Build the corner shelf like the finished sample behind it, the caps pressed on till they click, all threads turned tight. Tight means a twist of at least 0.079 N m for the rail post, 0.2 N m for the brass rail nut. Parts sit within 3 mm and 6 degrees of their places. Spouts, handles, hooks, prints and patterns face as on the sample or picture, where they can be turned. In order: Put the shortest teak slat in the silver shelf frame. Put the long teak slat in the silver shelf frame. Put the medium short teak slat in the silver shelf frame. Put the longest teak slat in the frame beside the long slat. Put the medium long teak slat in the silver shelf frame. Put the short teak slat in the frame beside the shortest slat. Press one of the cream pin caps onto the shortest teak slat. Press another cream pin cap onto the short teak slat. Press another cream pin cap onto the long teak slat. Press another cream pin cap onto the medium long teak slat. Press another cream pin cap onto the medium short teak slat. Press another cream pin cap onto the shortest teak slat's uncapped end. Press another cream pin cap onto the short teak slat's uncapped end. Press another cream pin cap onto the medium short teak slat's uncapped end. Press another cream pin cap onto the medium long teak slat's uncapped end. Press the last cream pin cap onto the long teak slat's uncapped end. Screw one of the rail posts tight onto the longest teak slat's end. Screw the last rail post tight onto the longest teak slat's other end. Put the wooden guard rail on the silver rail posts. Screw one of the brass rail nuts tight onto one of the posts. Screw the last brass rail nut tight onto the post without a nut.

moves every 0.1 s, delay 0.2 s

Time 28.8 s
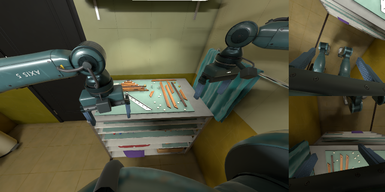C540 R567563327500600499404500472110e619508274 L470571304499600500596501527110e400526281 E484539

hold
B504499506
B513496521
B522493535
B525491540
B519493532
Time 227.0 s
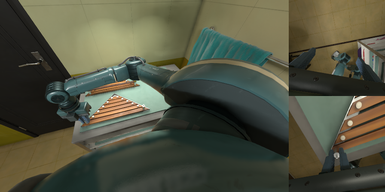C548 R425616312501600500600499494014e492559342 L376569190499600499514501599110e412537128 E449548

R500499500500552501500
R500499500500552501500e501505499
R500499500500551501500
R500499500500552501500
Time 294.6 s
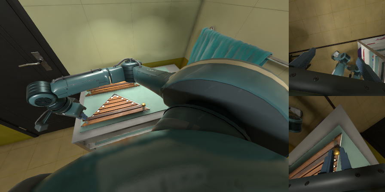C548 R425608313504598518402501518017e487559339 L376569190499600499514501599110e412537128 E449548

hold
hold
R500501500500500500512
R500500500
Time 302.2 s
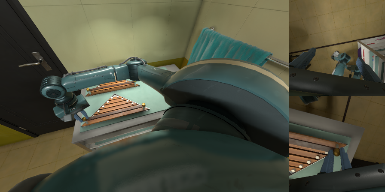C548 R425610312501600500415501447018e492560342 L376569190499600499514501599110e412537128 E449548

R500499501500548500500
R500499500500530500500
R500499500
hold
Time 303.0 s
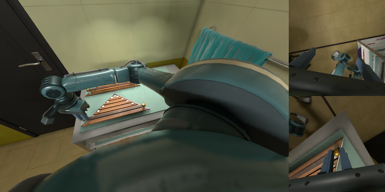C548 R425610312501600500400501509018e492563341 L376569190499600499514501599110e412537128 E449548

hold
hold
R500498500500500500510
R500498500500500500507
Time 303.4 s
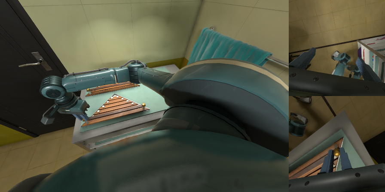C548 R425610312501600500400501509018e492563341 L376569190499600499514501599110e412537128 E449548

hold
hold
R500501500500488499500
R500501500500468500500e499493502
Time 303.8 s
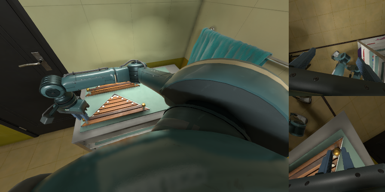C548 R424609313500600500400500509025e492562342 L376569190499600499514501599110e412537128 E449548

R500500500500454500500
R501500500500449500500
R500500499500449500500
R500500499500449500500
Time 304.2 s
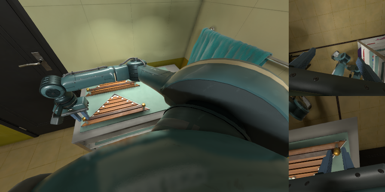C548 R425610313501600500414501450025e492560342 L376570190499600499514501599110e412537128 E449548

R500500500500449500500
R500500501500449500500e499492502
R500500500500449500500
R500500500500449500500
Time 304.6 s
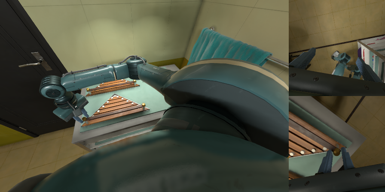C548 R425610313501600500474500403025e492557343 L376570190499600499514501599110e412537128 E449548

R500500500500448500500
R500500500500449500500
R500500500500449500500
R500500500500449500500e498492501
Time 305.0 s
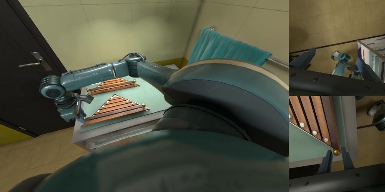C548 R425610312501600500550500414025e492555344 L376569190499600499514501599110e412537128 E449548

R500500500500449500500
R500499500500449500500
R500500500500449500500
R500500500500449500500
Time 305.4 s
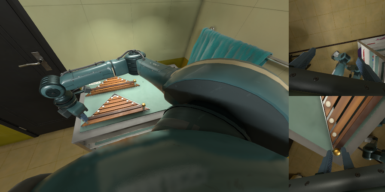C548 R425609312501600500597499474025e491552344 L376569190499600499514501599110e412537128 E449548

R500500500500449500500
R500500500500448500500
R500500500500449500500e500494501
R500500500500449500500
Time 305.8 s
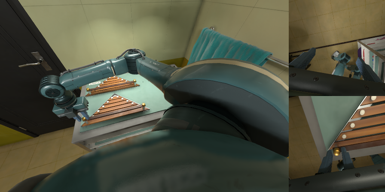C548 R425609312501600500586499550025e491551344 L376569190499600499514501599110e412537128 E449548

R500500500500460500500
R500500500500481500500
hold
hold
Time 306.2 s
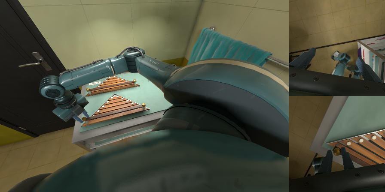C548 R425609313501600500547499588025e491550344 L376569190499600499514501599110e412537128 E449548

R500500500500500500475
hold
hold
hold
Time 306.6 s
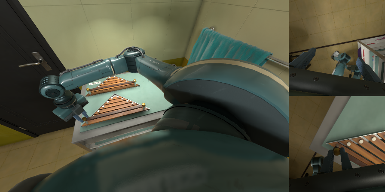C548 R425609313501600500547499588017e491550344 L376569190499600499514501599110e412537128 E449548

hold
hold
hold
hold
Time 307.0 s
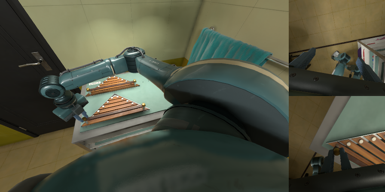C548 R425609313501600500547499588017e491550344 L376569190499600499514501599110e412537128 E449548

R500501499
hold
hold
R500501499500522500500
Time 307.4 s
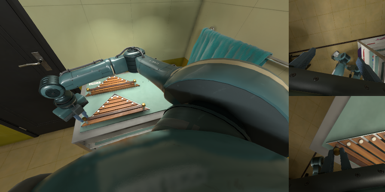C548 R425609313501600500547499588017e491550344 L376569190499600499514501599110e412537128 E449548

R500501499500544501500
R500501499500551501500e500501500
R500501499500552500500
R500501499500551500500
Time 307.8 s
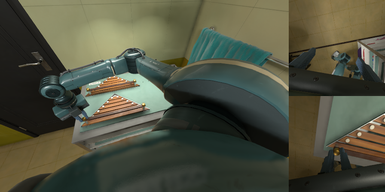C548 R425609313501600500585499553017e491550344 L376569190499600499514501599110e412537128 E449548

R500501499500551500500
R500501499500552500500
R500501499500552501500e501503500
R500501499500552500500
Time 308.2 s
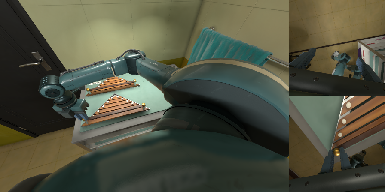C548 R425609312501600500598499479017e491553344 L376569190499600499514501599110e412537128 E449548

R500501499500552500500
R500501499500552501500
R500501499500551500500e500504499
R500501499500551500500
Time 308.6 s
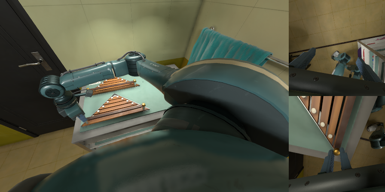C548 R424609312501600500554499416017e491555343 L376569190499600499514501599110e412537128 E449548

R500501499500552500500
R500501499500552500500
R500501499500552500500e500504499
R500501499500552500500
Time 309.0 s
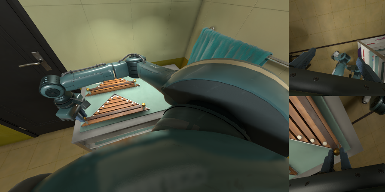C548 R424609313501600500479500402017e492557343 L376569190499600499514501599110e412537128 E449548

R500501499500552500500
R500501499500551500500
R500501499500551500500e500505498
R500501499500552500500
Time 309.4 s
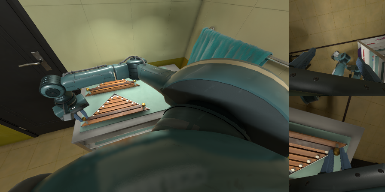C548 R424609313501600500416501446017e492559342 L376569190499600499514501599110e412537128 E449548

R500501499500549500500
R500501499500530500500
hold
hold
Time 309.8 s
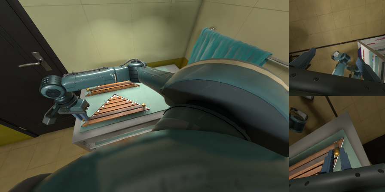C548 R424610313501600500400501507017e492562342 L376569190499600499514501599110e412537128 E449548

hold
R500501499500500500510
R500501499500500500508
hold
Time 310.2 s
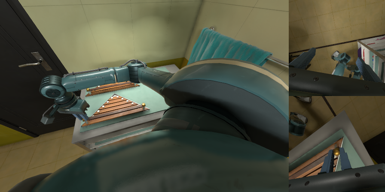C548 R424610312501600500400501508021e492562342 L376569190499600499514501599110e412537128 E449548

hold
R500500500500489500500
R500500500500468500500
R500499501500454500500
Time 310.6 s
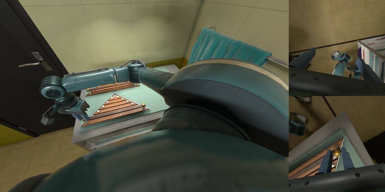C548 R425610312501600500400501501025e492562342 L376569190499600499514501599110e412537128 E449548

R500500500500450500500e499490503
R500500500500449500500
R500500500500449500500
R500500500500449500500
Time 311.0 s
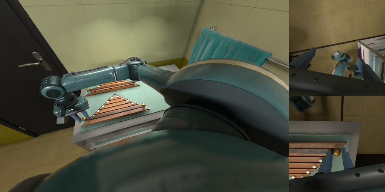C548 R425610312501600500425500434025e492559343 L376569190499600499514501599110e412537128 E449548

R500500500501449500500
R500500500501449500500
R500500500500449500500
R500500500500449499500e498492501
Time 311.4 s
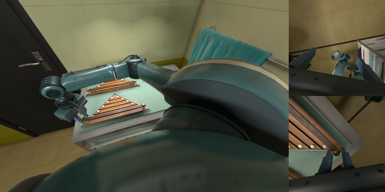C548 R425610312501600501493501400025e492557343 L376569190499600499514501599110e412537128 E449548

R500500500500449499500
R500500500500449500500
R500500500500449500500
R500499500500449500500
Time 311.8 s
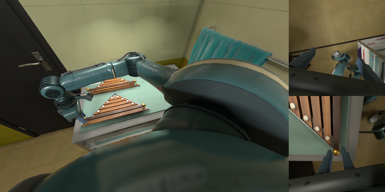C548 R425610312501600500566499425025e491554344 L376569190499600499514501599110e412537128 E449548

R500500500500449500500
R500501500500449500500
R500500500500449500500e499493501
R500499500500449500500
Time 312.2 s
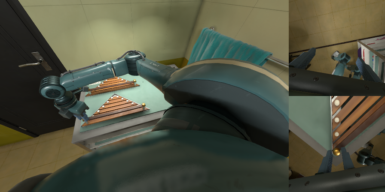C548 R425610312501600500600499492025e491553344 L376569190499600499514501599110e412537128 E449548

R500500500500449500500
R500501500500449500500
R500500500500449500500
R500499500500460500500
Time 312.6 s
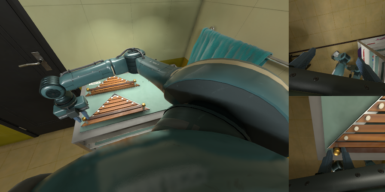C548 R425610312501600500576499565025e491550344 L376569190499600499514501599110e412537128 E449548

R500500500500481500500
hold
R500500500
R500500500500501500475
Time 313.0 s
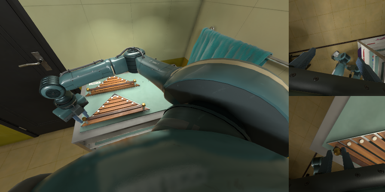C548 R425610312501600500548499588025e491550344 L376569190499600499514501599110e412537128 E449548

hold
hold
hold
hold
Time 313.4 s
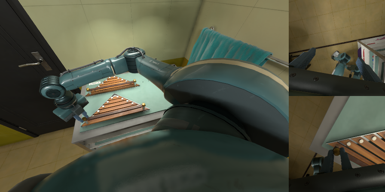C548 R425610313501600501548499587018e491550344 L376569190499600499514501599110e412537128 E449548

hold
R499500499500521500500e500498500
R499500499500543500500
R499500499500550500500
R499500499500551501500
R500500499500551501500e502502501
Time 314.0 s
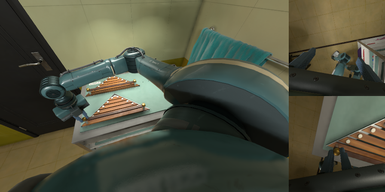C548 R425610312501600501579499561018e491551344 L376569190499600499514501599110e412537128 E449548

R500500500500551500500
R500500500500551500500
R500500500500551501500
R500500500500551501500e501503500
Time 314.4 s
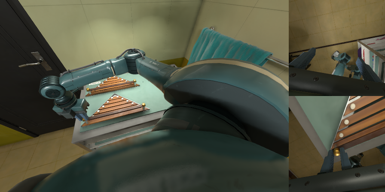C548 R425610312501600500599499488018e491552344 L376569190499600499514501599110e412537128 E449548

R500500500500551500500
R500500500500551500500
R500500499500551501500
R500500499500551500500e501502500
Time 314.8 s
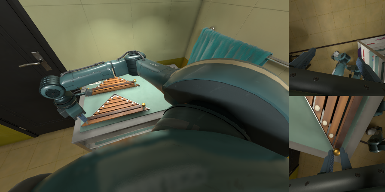C548 R424610312501600500562499421018e491554343 L376569190499600499514501599110e412537128 E449548

R500499499500550500500
R500499499501550500500
R501499499501551500500
R500499499500551500500
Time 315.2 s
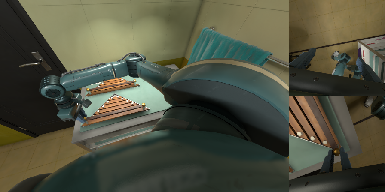C548 R424610312501600500489500401018e492556343 L376569190499600499514501599110e412537128 E449548

R500499500500550500500e500504499
R500499500501550500500
R500499500500551500500
R500499500500551500500
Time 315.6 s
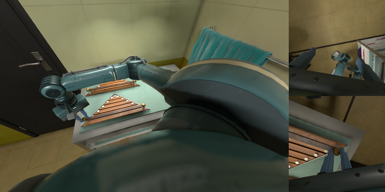C548 R425610312501600500423501436018e492559343 L376569190499600499514501599110e412538128 E449548

R500499499500547500500e499503498
R500499499500529500500
R500499499500510500500
hold
